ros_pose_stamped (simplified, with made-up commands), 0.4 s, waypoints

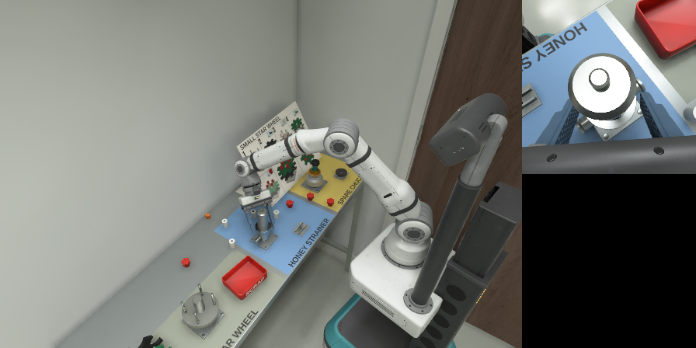R 461 336 927, -53 20 -82, 34 94 0, 69. Base. Camera -219 884 1912, 59 -49 -65, -67 -74 -6
pose: {position: {x: 0.4607, y: 0.3359, z: 0.9268}, orientation: {x: -0.165, y: -0.940, z: -0.053, w: 0.293}}
gripper: {position: 0.0694}
base: {forward: 0.0000, left: 0.0000, turn_left: 0.000}

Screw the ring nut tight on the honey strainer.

pose: {position: {x: 0.4601, y: 0.3427, z: 0.9260}, orientation: {x: 0.261, y: -0.918, z: 0.080, w: 0.288}}
